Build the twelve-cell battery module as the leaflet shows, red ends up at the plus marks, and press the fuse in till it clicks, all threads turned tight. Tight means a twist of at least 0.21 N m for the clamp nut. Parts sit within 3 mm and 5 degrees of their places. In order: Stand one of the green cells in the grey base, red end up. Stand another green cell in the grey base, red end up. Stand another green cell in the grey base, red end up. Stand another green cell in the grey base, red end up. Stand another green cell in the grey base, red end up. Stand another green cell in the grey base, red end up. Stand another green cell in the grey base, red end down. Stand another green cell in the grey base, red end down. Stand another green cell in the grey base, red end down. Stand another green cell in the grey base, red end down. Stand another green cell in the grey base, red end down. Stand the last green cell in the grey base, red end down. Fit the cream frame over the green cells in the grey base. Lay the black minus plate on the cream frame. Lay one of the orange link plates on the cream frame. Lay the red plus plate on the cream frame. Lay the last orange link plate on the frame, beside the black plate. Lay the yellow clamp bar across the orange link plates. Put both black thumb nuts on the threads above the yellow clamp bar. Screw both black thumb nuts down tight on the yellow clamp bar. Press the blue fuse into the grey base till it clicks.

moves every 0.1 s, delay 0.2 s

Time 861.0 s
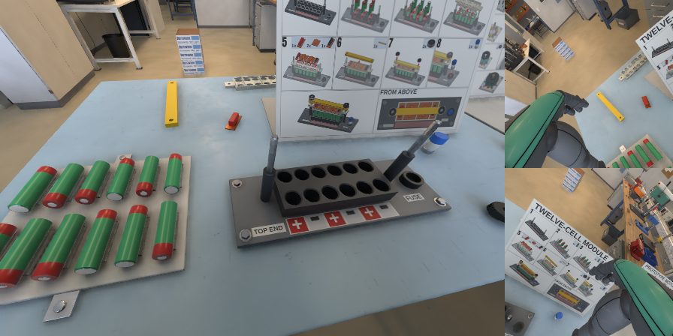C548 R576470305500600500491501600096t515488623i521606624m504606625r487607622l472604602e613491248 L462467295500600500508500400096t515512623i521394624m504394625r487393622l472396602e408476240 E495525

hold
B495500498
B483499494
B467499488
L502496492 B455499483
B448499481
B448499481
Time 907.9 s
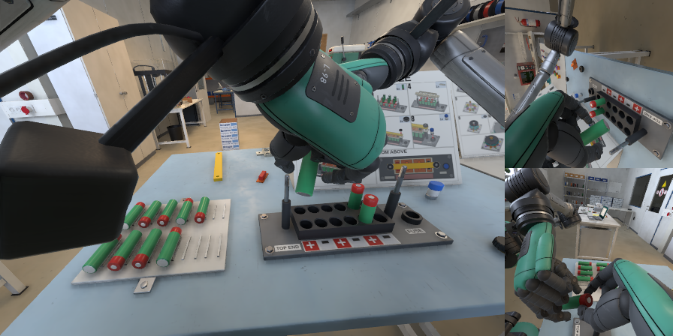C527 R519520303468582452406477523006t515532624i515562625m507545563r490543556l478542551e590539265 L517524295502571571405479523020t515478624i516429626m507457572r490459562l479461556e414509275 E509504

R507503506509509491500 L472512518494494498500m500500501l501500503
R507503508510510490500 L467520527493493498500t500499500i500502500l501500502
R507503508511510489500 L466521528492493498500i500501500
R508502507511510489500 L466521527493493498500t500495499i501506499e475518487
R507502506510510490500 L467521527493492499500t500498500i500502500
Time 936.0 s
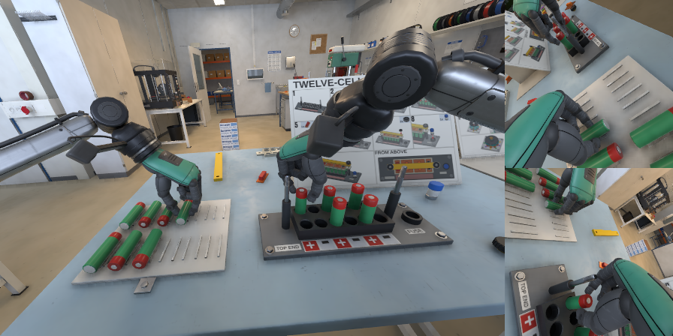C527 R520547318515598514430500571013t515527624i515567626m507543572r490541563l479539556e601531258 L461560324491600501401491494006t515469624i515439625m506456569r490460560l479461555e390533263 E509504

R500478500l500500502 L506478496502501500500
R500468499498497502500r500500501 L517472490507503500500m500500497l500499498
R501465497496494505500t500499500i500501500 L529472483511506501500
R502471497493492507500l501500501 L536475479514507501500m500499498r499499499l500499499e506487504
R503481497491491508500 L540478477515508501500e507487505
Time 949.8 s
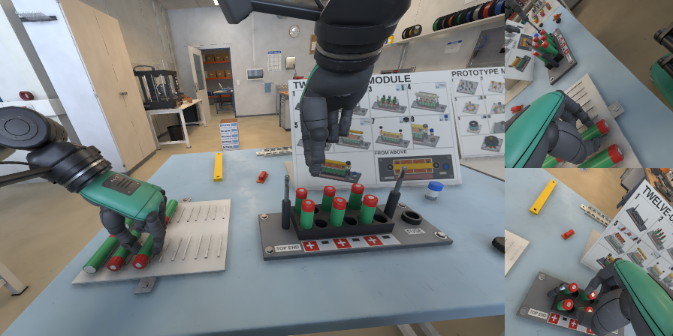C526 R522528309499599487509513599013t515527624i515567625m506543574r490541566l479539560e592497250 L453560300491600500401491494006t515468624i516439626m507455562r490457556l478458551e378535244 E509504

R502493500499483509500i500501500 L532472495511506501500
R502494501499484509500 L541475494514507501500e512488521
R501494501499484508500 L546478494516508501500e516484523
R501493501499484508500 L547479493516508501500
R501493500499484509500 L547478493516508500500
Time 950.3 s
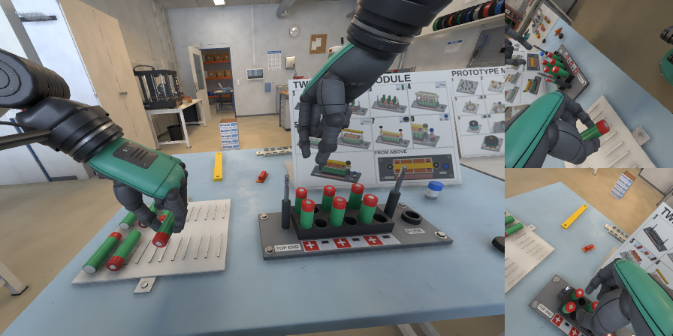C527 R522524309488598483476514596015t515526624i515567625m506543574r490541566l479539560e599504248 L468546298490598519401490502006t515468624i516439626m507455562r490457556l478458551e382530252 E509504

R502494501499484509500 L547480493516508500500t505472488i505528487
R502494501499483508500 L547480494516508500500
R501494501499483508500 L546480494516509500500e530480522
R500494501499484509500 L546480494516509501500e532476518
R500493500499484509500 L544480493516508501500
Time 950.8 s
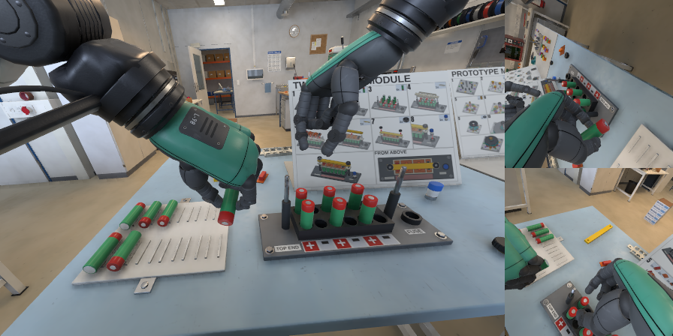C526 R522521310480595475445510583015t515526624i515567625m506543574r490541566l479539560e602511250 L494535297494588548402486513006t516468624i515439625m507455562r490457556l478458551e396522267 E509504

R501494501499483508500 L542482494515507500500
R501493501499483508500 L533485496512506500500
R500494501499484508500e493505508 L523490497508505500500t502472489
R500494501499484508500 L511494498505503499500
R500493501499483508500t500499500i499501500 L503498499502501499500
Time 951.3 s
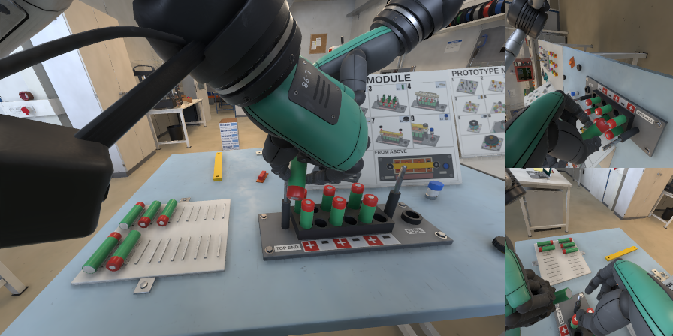C527 R522517310474590466421500562015t515526624i515567625m506543574r490541566l479539560e600516255 L515525295500572569405479522006t517468624i515439625m507455562r490457556l478458551e413511275 E509504

R500494501499483508500
R500494501499484508500i500501500
R500494501499484508500
R500495500499485508500
R498501495499489506500
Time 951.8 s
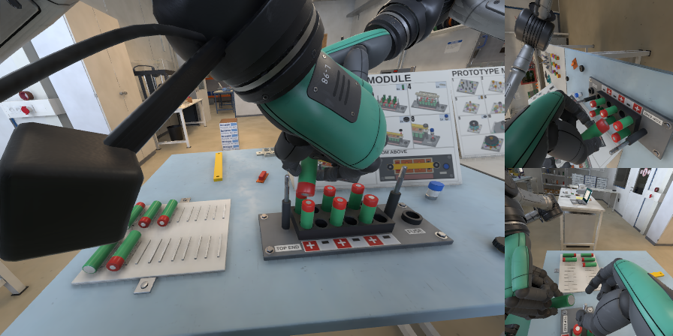C527 R522513310472586456407488535016t515525624i515568625m506543574r490541566l479539560e593519261 L517525295501571571405479523006t517468624i515439625m507455562r490457556l478458551e415510276 E509504

R496506491499493503500
R498505493500497501500
Lt501472489
hold
R499500500
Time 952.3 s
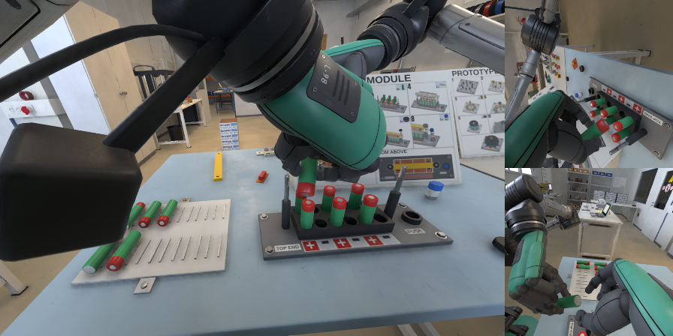C527 R521514308473583451404481521016t515525624i515568625m506543574r490541566l479539560e590523264 L517525295501571571405479523006t517468624i515439625m507455562r490457556l478458551e415510276 E509504

hold
hold
R497503496501499499500
R495507493501499498500
R495508493
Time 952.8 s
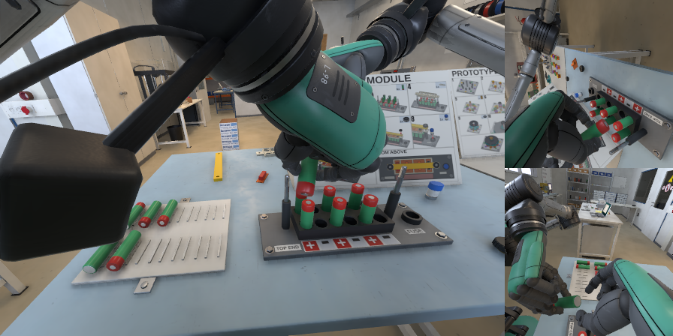C527 R521515308473583451404481521016t515525624i515568625m506543574r490541566l479539560e590523264 L517525295501571571405479523006t516468624i515439625m507455562r490457556l478458551e415510276 E509504

R496507493
R497506493
R498506493e508502495
R499504495
hold
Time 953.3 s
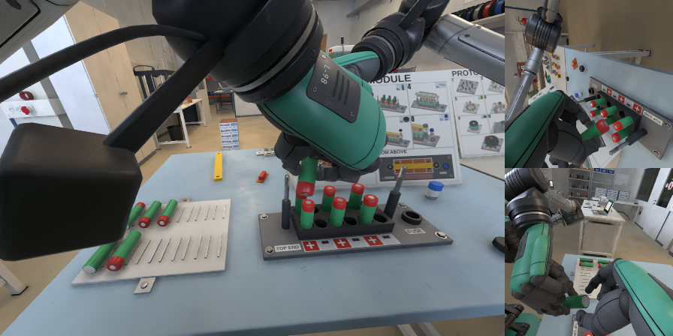C526 R519519304475584452404482520016t515525624i515568625m506543574r490541566l479539560e592525263 L517525295501571571405479523006t516468624i515439625m507455562r490457556l478458551e415510276 E509504

hold
Rt500502500i499499500
Rt500505500i499497500
Ri500497500
Rt500504500i500496500
Rt500504500i500496500
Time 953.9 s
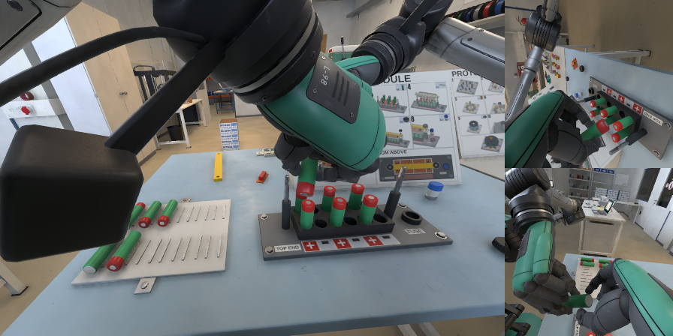C526 R519520303474584452404482520012t515528624i515567625m506543574r490541566l479539560e594525262 L517525295501571571405479523006t516468624i515439625m507455562r490457556l478458551e415510276 E509504

Ri500496500
Rt500499500i500496500
Rt501503499
Rt501510497i501491497m500500498r500500498l500501498
Rt502517495i503486495m500500497r500500497l501500497
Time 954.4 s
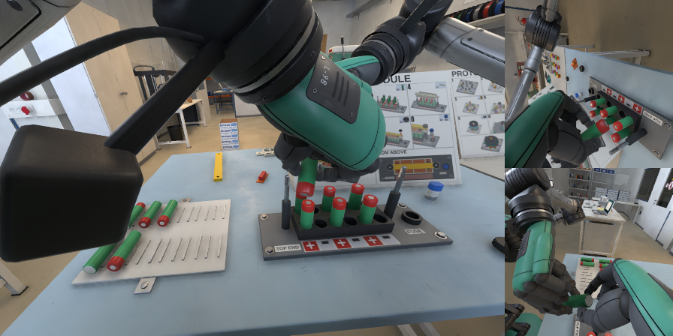C526 R519520303474584452404482520009t515530624i515563626m506543574r490541566l479539560e594525262 L517525295501571571405479523006t516468624i515439625m507455562r490457556l478458551e415510276 E509504

Rt502517495i503485495m500500497l501500497
Rt501517495m500500497r500500497l501500497
Ri502485495m500500497r500500497
Rm500500497r500500497l500500498
Rm500500497r500500497l500500498
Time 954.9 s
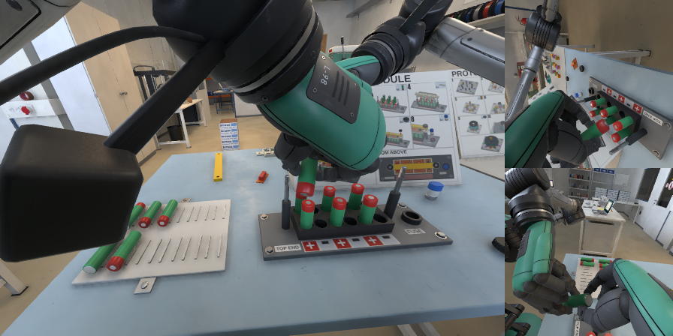C526 R519520303475584452404482520006t515532624i516562625m506543570r490540563l479539556e594525262 L517525295501571571405479523006t516468624i515439625m507455562r490457556l478458551e415510276 E509504

Lt500478492i504522491
Rm500500497r500501497l500501498 Lt500493498i501508498
Lt500501500i500499500
Rm500500497r500501498l500501498 Lt500501500i500499500
Lt500502500i500499500
Rt502516495m500501498r499501498l500501499 Lt500502500i500499500
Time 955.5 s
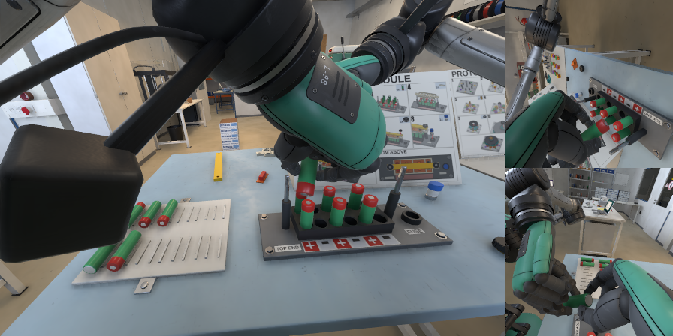C526 R519520303475584452404482520006t515532624i516562625m507543565r490541558l479540553e594525262 L517525295501571571405479523009t516470624i515437626m507455562r490457556l478458551e415510276 E509504

Lt500505500i500495500m500500502r500501501l500501501
Lt500507500i500492499r500501502
Li500494499m500501507r500502506l501502505
Lm500500506r500501504l501501504
R500499500 L499498499t499500500m500500506r500501507l501502504
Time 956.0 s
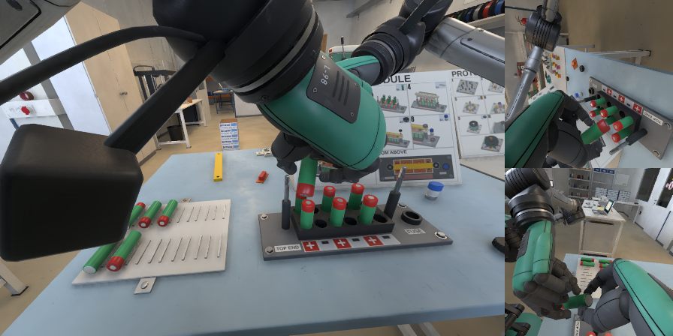C526 R519520303475584452404482520006t515532624i516562625m507544563r490542556l478541551e594525262 L517525295501571571405479523018t516476624i515431625m507455564r490458557l478459552e415510276 E509504

R504498501502502498500 L495493494499499500500m500500505l500500504
R508497503504505496500 L490489490497498500500i500501500m500501505r500501504l500500504
R512496504507508493500 L478497499493496500500t500495499i500503500m500501502
R516496505508511491500 L466508512488494499500t500499500i500501500m500500501r500500501
R517496507508512491500 L459516521486493499500t500496500i500502500e470519489
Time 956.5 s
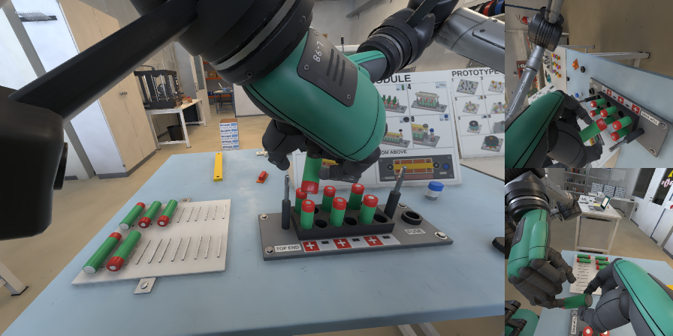C526 R521519304476587457404485524006t515532624i516562625m507544563r490542556l478541551e595524261 L514522292500573569405480522019t515477624i515429625m507456574r490460565l478461559e414509275 E509504

R517497507509512491500 L458518523486493500500t501492499i501507499m500500498r500499498l500500498
R517499506509511491500t504516495m500501500r500501499 L459518522486493500500t500499500i500501500m499500500r499500500l501500500
R518499506509511491500 L460517522486493499500t500502500r500500501
R518500507509512490500e511490486 L460518523486493499500m500500502l500500501
R517502507509512490500 L459518523487493500500t500502500i499498500
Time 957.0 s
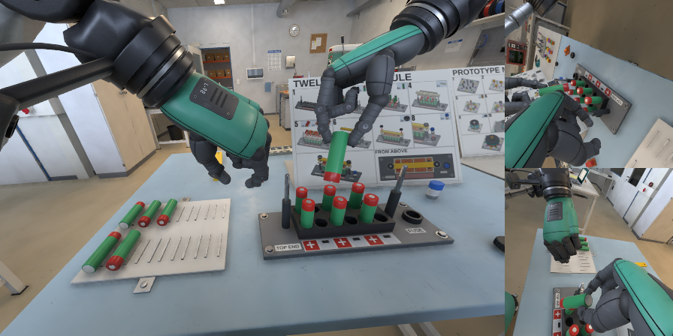C527 R531518309484596476410496543007t515532624i516562625m507545563r490542556l478541551e601519255 L492531302494588547402486514011t515471624i516434625m506457573r490460565l479461559e399519269 E509504

R517502506509512491500 L459518522487493500500t500496499i500503499m500500499r500500499e485510487
R517503506509512491500 L459518522486493500500t500499500i500501500m500499500r500501500
R517504507509512491500 L459518523486493500500t500497500i500502500m500500499r500500499
R517506507509512490500 L459519523487493500500t501491498i501508498m500500498r500500498l501500498
R517506507509512490500 L461518522488493500500t500501500i500499500m500500501r500499500l501500500
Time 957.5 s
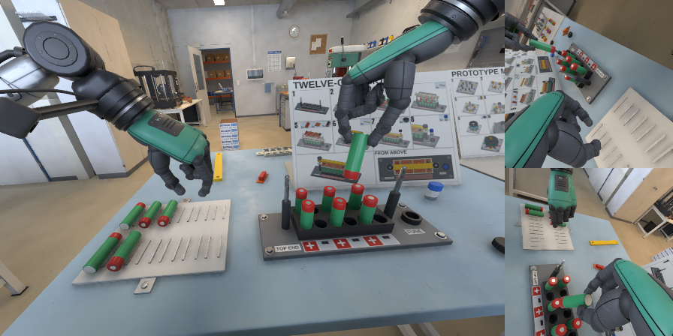C526 R541520314498600495422502562007t516532624i516562625m507545563r490543556l478541551e607516248 L469542314491597522401490504012t515472624i516433625m506456574r490460566l478461560e390527262 E509504

R517507507509512491500 L464517520488493500500t500494499i500506499m500500499r500500499l500500499
R516508506508511491500 L475517514492495500500t499506502i499496502m500500502r500500501l500500501
R515509506508510491500 L486516508496498500500t500498500i500502500m499500500
R512507505506508493500 L494509503t500505501i500497501m500500501
R508504503504506495500t501516495 L499503500
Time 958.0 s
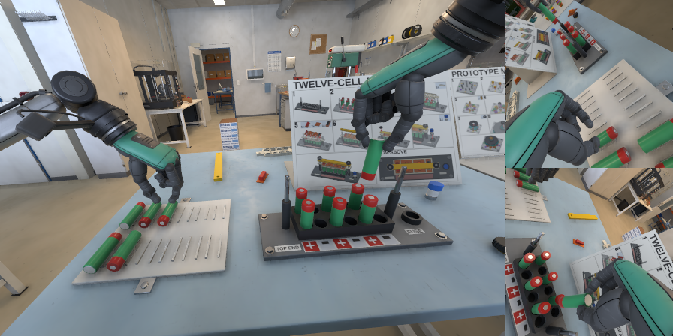C526 R551525318516598509437503578007t516532624i516562625m507545563r490543556l478541551e611515242 L452552323491600502400492495008t515469624i515436625m506457573r490460565l479461559e388532260 E509504

R504502501
R501500500501501499500 Li499499500
hold
hold
hold
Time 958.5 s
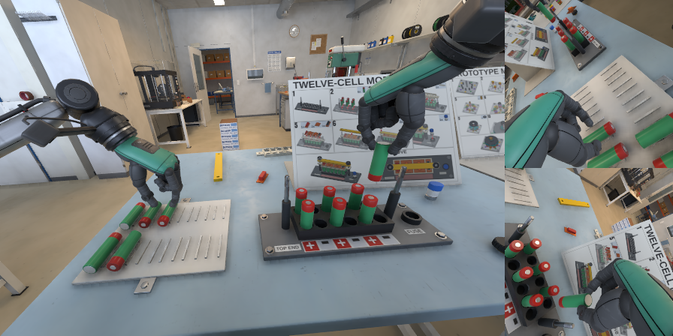C526 R554527320523596513444502583007t516532624i516562625m507545563r490543556l478541551e612516241 L451554323491600501401491495012t515472624i515434625m506457574r490460566l479461559e388533260 E509504

hold
L500498499
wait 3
R501509500501500500500 L500505500499500500500
R501518500 L501511500
R501526500501499500500e508509493 L501513500e498501498
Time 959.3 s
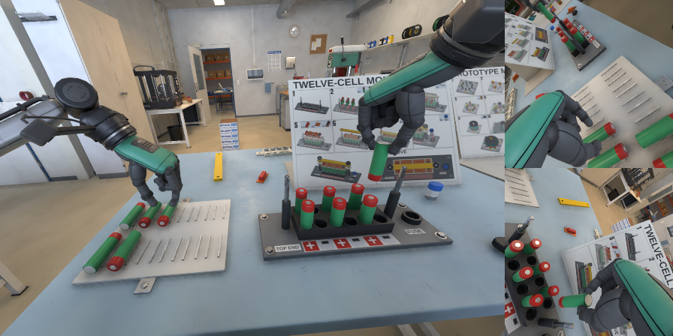C526 R554527320523596513444502583007t516532624i516562625m507545563r490543556l478541551e612516241 L451553323491600501401491495012t515472624i515434625m506457574r490460566l479461559e388533260 E509504

R500529500e507509493 L500511500e497500496
R500524499 L500509499
R499518499 L500509499
R500514500
R500512500 L500502500
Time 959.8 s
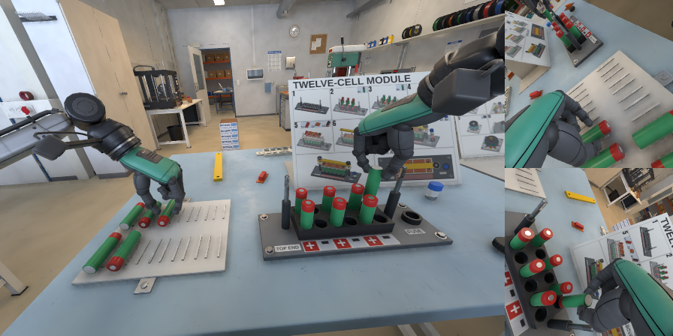C526 R554539320523596515443501582007t516532624i516562625m507545563r490543556l478541551e616520238 L451559323491600500401491495012t515472624i515434625m506457574r490460566l479461559e387534259 E509504

R500512500 L500500500500499500500
R500510500
R500506500
R500502499
hold
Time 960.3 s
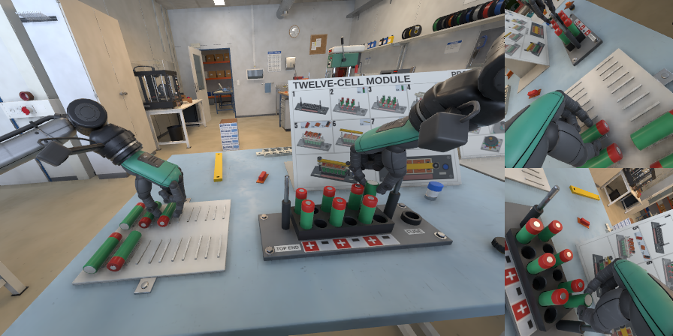C526 R554547320523596515443501582007t516532624i516562625m507545563r490543556l478541551e617523238 L451561323491600500401491494012t515472624i515434625m506457574r490460566l479461559e386534259 E509504

Rt501512496i501488496 Lt500497500i500501500
Rt500504499i500496499 Lt500495500i500504500
Rt500499500i500501500 Lt500495500
Rt500499500i501501500 Lt500500499i500504500
Rt500498500i500502500 Lt500498499i500501500
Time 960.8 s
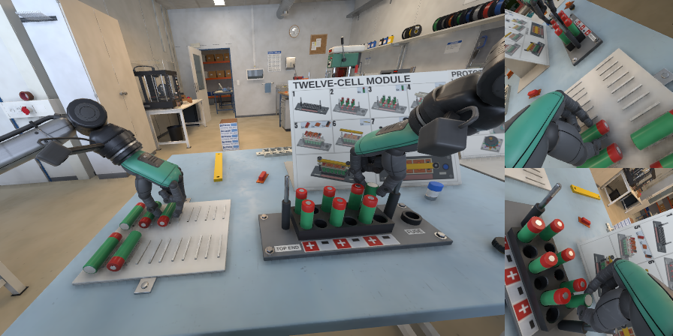C526 R554547320523596515443501582007t516531624i515562625m507545563r490543556l478541551e617524237 L451561323491600500401491494010t515471625i515435625m506457574r490460566l479461559e386534259 E509504

Rt500498500i500502500 Lt501488497i502510497m500500499r500500499l500500499
Rt500498500 Lt502477493i503519493m500500497r500500497l500500497
Lt503470489i505526489l501500497
Rt500499500m500499504r500499504l500499502 Lt503472489m500500497r500500497
Rt500499500m500498507l501498505 Li505526489m500500497r500500497l501499498
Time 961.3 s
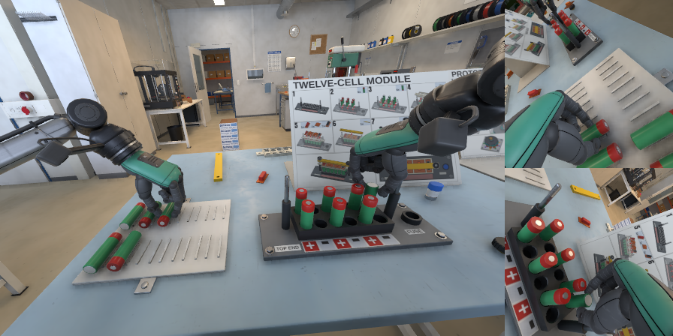C526 R554547320523596515443501582012t516529624i516566625m507545563r490543556l478541551e617524237 L451561323491600500401491494007t515469624i515438625m507456573r490460565l479461558e386534259 E509504

Ri499501500m500498507r500498507 Lm500500497l500500498
Rm500500505l500499503 Lm500500497r500500497l500500498
Rm500500505r500500503l500500502 Lm500500497r500500497l500500498
R500498500m500500502r500500502l500500502 L501498499
R500489500t499499500m499500502r500500502 L502490499501501500500m500500497r500499498l500499498
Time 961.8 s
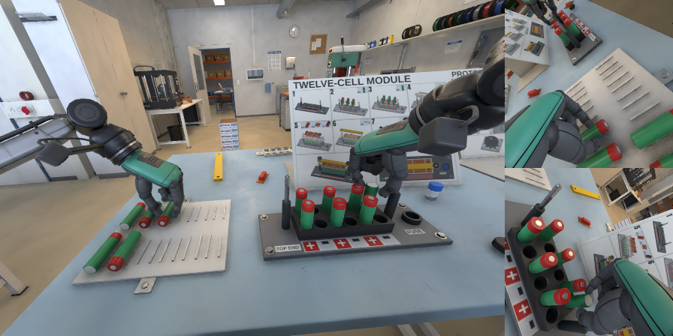C526 R554547320523596515443501582013t516528624i515567626m507543570r490540562l479539556e617524237 L451561323491600500401491494006t515468624i515439625m507456568r490460560l479460555e386534259 E509504

R499478499500500501500r500500502l500500502 L506480497502501500500
R496468498498497503500m500500501r500500502 L516474492505503500500
R492465497495494505500l501500501e492486507 L527474486509505501500m500499498r499499499l500499499e503495503
R489473497493491507500l501500501 L536476482512506501500e504491504
R486483496492489508500 L540480480513506501500e505488504
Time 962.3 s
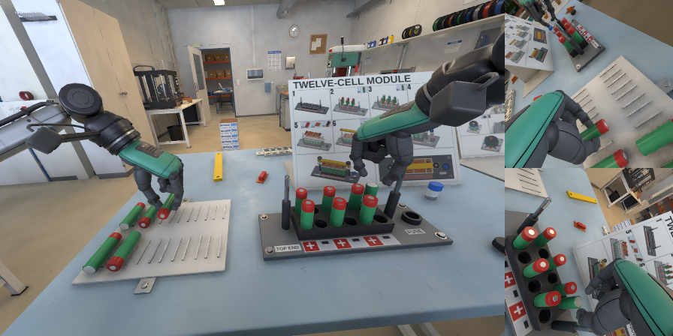C526 R553539320521597514441501581014t515527624i515567626m506543573r490541565l478539559e616521239 L454554322491600504400491496006t515468624i515438625m507456564r491459557l479459552e387533260 E509504

R486488496492488509500 L542482480514507501500r500499499
R485487496492488510500 L542481479514508500500
R485489495491488510500 L541483479513507500500
R485489496491488510500t500499500i500501500 L541482480514507500500
R485489497491489510500 L542482480514507500500e518484513
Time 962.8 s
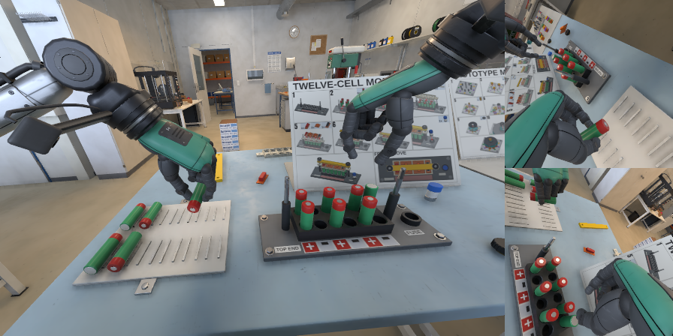C526 R545529318504600502426501567014t515527624i515567626m507543574r490541566l479539560e611519244 L476543313491595530401489506006t515468624i515438625m507455563r490458556l478459551e391528264 E509504

R485489496491489509500 L541482479514507500500e519482512
R484488496491488510500 L541482479514507500500e523482513
R484488496491488510500 L541482479514507501500e526481513
R485489496491488510500 L539483480513507501500e528481512
R485490496491488509500t500499500 L536485482512507500500e526483509
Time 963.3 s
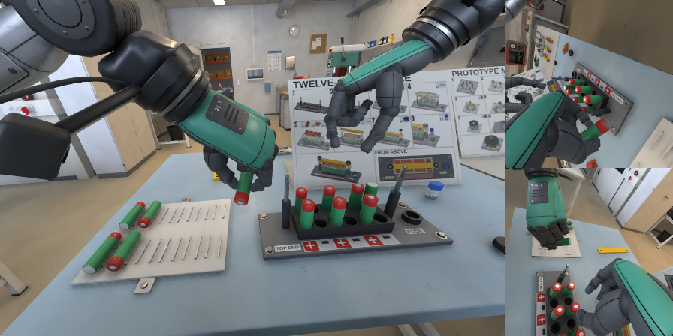C526 R536522314487598484413497550015t515526624i515568626m507543574r490541566l479539560e604519252 L498532303495584554402484515006t515468624i515438625m507455563r490458556l478459551e402519271 E509504

R484489496491488509500 L529487486510506500500e522485506
R483490496491488509500 L520492490507504500500e516490504
R484489496492489510500 L510494495
R485492496492490509500i500501500
R487498493494492506500
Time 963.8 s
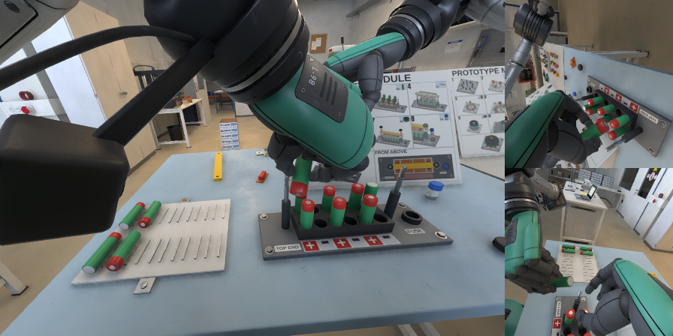C526 R527516311477590464405487530016t515525624i515568626m507543574r490541566l479539560e594520260 L516525295500571570405479522006t515468624i515438625m507455563r490458556l478459551e415510276 E509504

R490505490497496503500
R495505492499498501500
L501499498501500500500
L500500499
hold
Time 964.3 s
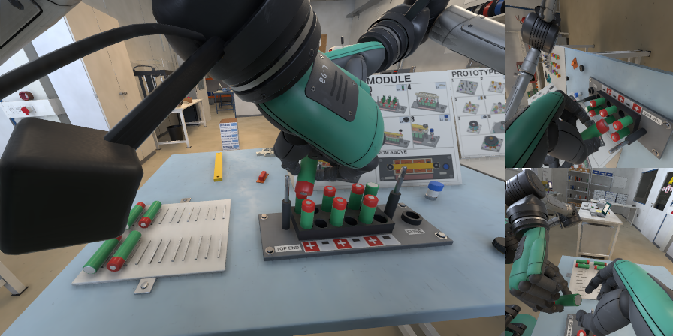C526 R521516307473584453404480520016t515525624i515569626m507543574r490541566l479539560e591523263 L517525295501571570405479523006t515468624i515438625m507455563r490458556l478459551e415510276 E509504

hold
hold
R497502496500501501500
R495505493500502501500
R496506493
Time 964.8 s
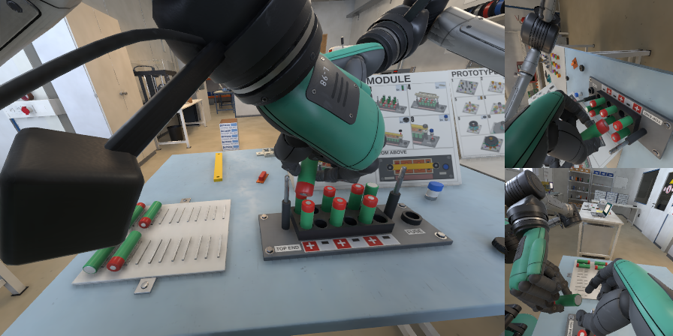C526 R521516307473584453404480520016t515525624i515569626m507543574r490541566l479539560e591523263 L517525295501571571405479522006t515468624i515438625m507455563r490458556l478459551e415510276 E509504

R497505493
R497506493
R497505494e506501496
R498503496
hold
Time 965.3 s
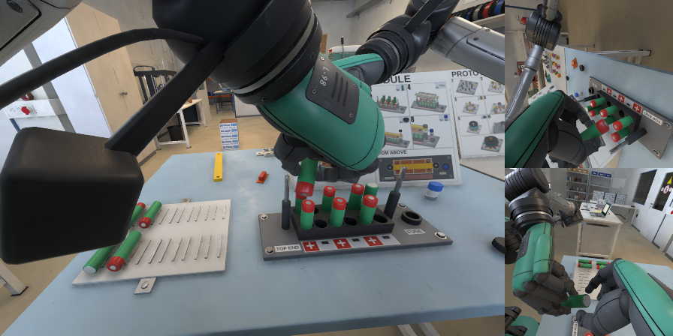C526 R519519304472584453404480521016t515525624i515569626m507543574r490541566l479539560e594526262 L517525295501571571405479522006t515468624i515438625m507455563r490458556l478459551e415510276 E509504

hold
Rt501503500i500497500
R500499500t500505500i500494500
hold
Rt500504500i500494500
Rt500504500i500494500
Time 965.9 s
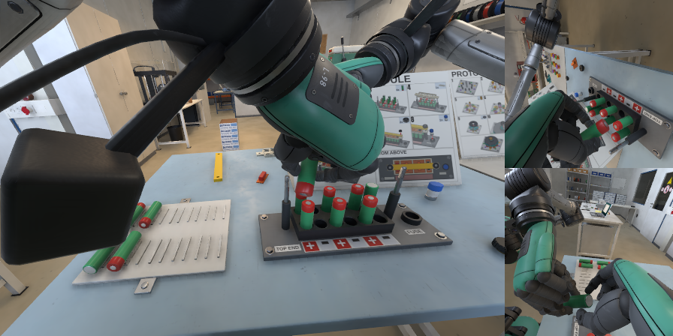C526 R519520303472584453404480521013t515527624i515567626m507543574r490541566l479539560e596526261 L517525295501571571405479522006t515468624i515438625m507455563r490458556l478459551e415510276 E509504

Rt501500500i500498499
Rt501507498i501492497m500500499r500500499l500500499
Rt501513496i502486495m500500497r500500497l500500497
Rt501517494i503484494
Rt501516495m500500497r500500497l501500497
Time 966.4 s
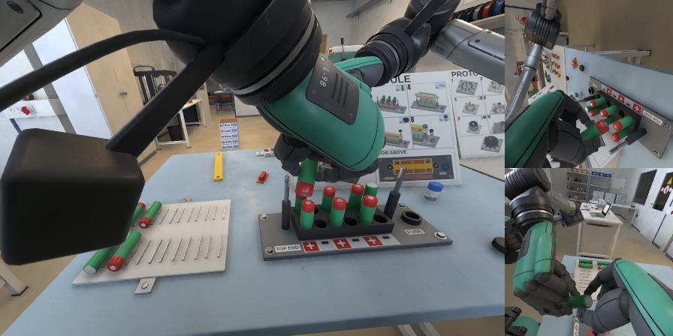C526 R519520303472584453404480521008t515529624i515562625m507543574r490541566l479539560e595526261 L517525295501571571405479522006t515468624i515438625m507455563r490458556l478459551e415510276 E509504

Rt501516495i503484494m500500497r500500497l501501498
Rm500500497l501501498
Rm500500497r500500497l500500498
Rm500500497l500500498 Lt502479492i503520492
Rm500500497r500501497l500500498 Lt501493498i501507498
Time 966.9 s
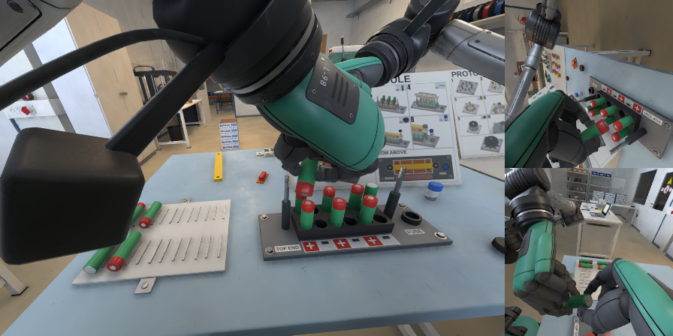C526 R519520303472584453404480521007t515531624i516561625m507543568r490541561l479540555e595526261 L517525295501571571405479522006t515468624i515438625m507455563r490458556l478459551e415510276 E509504

Lt500501500i500499500
Rm500500497r500501497l500501498 Lt500501500i500499500
Lt500502500i500499500
Lt500502500i500499500
Rm500501499r499501499l500501499 Lt500507500i500495500m500500502r500501501l500501501
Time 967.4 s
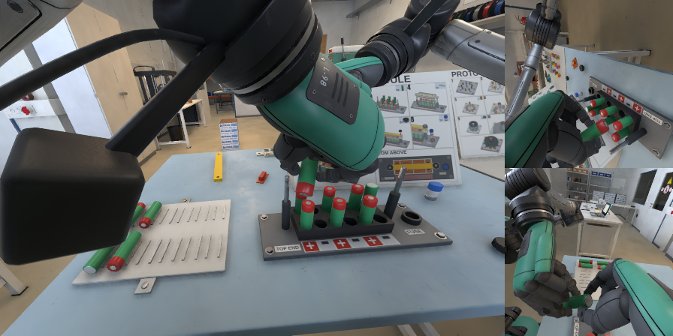C526 R519520303472584453404480521007t515531624i516561625m507544564r490541557l479541552e595526261 L517525295501571571405479522010t515470624i515436625m507455563r490458556l478459551e415510276 E509504

Lt500507500i500492500r500503503l500501504
Li500494500m500502507r500501506l500501503
Li500498500m499502508r500501505l501501506
R501499500 L499498498m499501507
R505500500502502498500 L496493492499500500500m500499504r500500502l501501504
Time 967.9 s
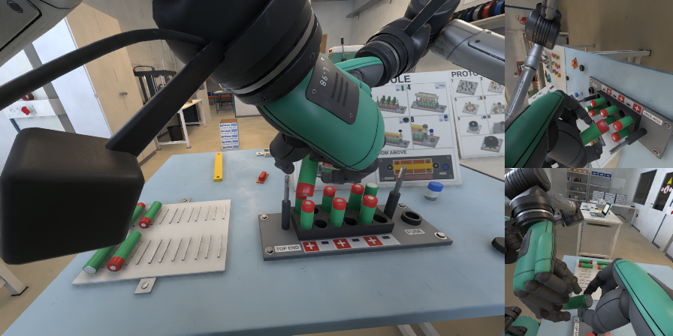C526 R519520303472584453404480521007t514531624i516561625m507545563r489542556l478542551e595526261 L517525295501571571405479522020t515477624i515428625m507457568r490460561l478460555e415510276 E509504

R509501500505505496500t503517495i502484495r500501500 L490489487497499500500t500499500m500499503r500500504
R514501500508507493500 L476497491493496500500i500501500r500500502
R518502501509508491500 L462508499488494499500i500502500r500500502
R519503503510509490500 L454516506486493499500t500495499i500505499m500500499
R519504503510510490500 L452518508486493499500t500499500i500502500m500500501e463522481
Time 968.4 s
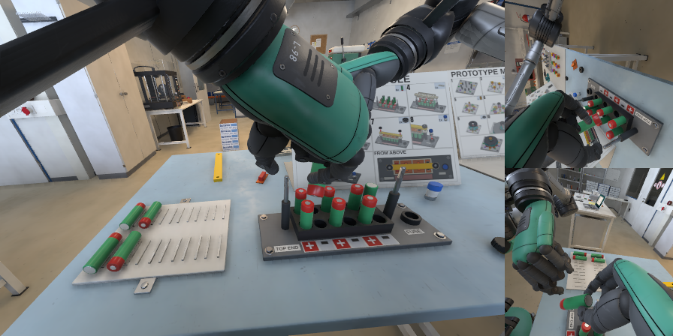C526 R524521304475589463405485527007t515531624i515561625m507545563r490543556l478542551e599525258 L509523291499576565404481520019t515477624i515429625m506456574r490460565l479461559e411510274 E509504

R520503502511510491500 L453519508486493500500t500495499i500504499m500500499e464521478
R520502501511510491500 L454518507486493500500t500501500i500500501m500500501e468520476
R520503501511510490500 L454518507486493500500t500496499i500504499m500500499e470519474
R520504502511510490500 L453519508486493500500t500501501i500500501m500500501
R520504502510509490500e512494483 L453519509486493500500t500497500i500504499m500499500
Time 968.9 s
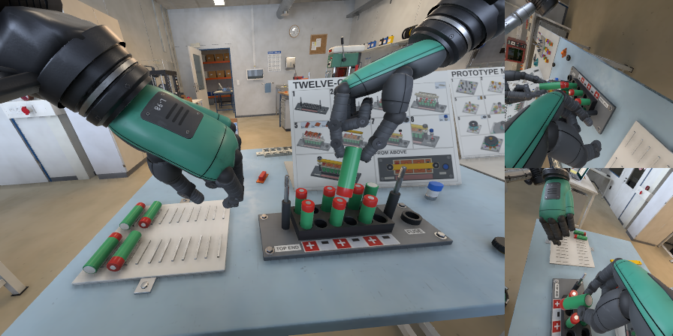C526 R535523306487598485410494543007t515531624i515562626m507545563r490543556l478542551e607522250 L484533294494590543402488512014t515473624i515432625m506457574r490460566l479461559e392522263 E509504

R519503502510509490500 L454518508486493500500t500501501i500499501m500500501
R519503502511510490500 L454518508486492500500
R519504502511510490500 L454518508486492500500t500500501i499500500
R519504502510509491500 L455518508486493500500t500501500i499500500
R517504502509509491500 L459518507488494500500t500500499
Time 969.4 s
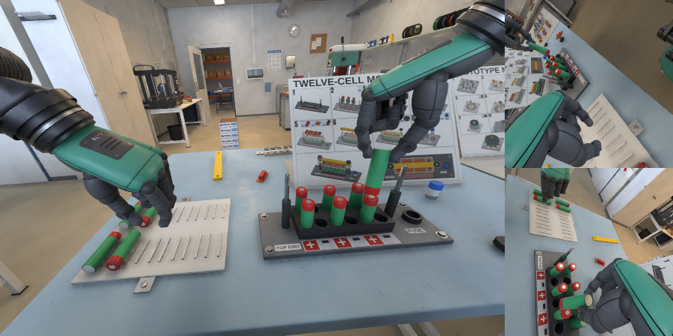C527 R547525308504600506419500558007t515531624i515562626m507545563r490543556l478542551e614519241 L458544297491598518400491501013t515473624i516433626m506457574r490460566l479461559e380531248 E509504

R514503502507507493500 L471518505492496500500t500500499
R509501501505505495500 L484517502495498500500
R505500500 L493510501
R502500500501501499500 Lt500500501
hold
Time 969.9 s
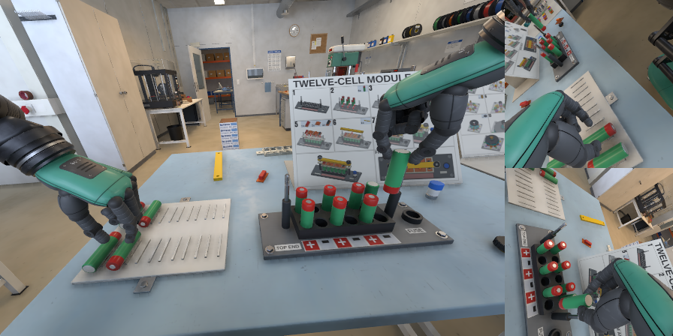C527 R555527310518597518427501568007t515531624i515562626m507545563r490543556l478542551e618520235 L442553299492600500400492495013t515473624i515433626m506457575r490460566l479461559e376534239 E509504

hold
R499508501500499501500 L502504500
R499518502500499503500 L502509499500499500500
R500525501 L501511499
R501528500e506508491 L501510499
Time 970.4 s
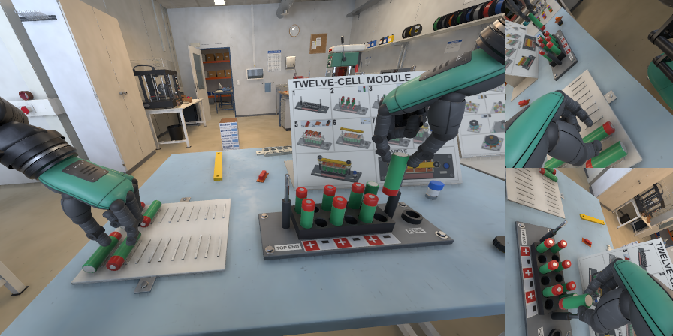C527 R555530311518597519427500568007t515531624i515562626m507545563r490543556l478542551e618521234 L442555299491600501401491495013t515473625i515433626m506457575r490460566l479461559e376535239 E509504

R500524499 L500509500
R499517499 L500508500
R500513500 L500505500
R500512500
R500511500
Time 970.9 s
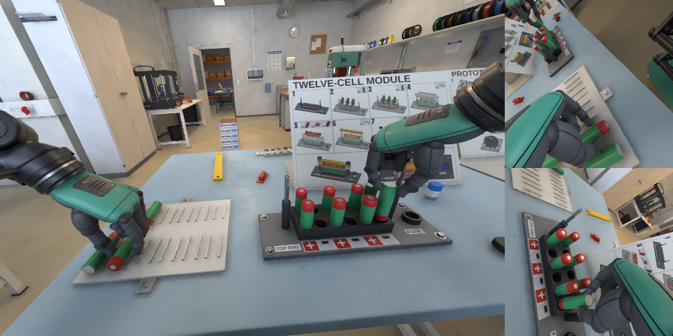C526 R555542311516597519427499568007t515531624i515562626m507545563r490543556l478542551e621526231 L443560299492600500401492494013t515473625i515433626m506457575r490460566l479461559e375536237 E509504

R500510500
R500506500t501515495i503483494
hold
Li500501499
Rt501508498i501491497 Lt500494500i501506500
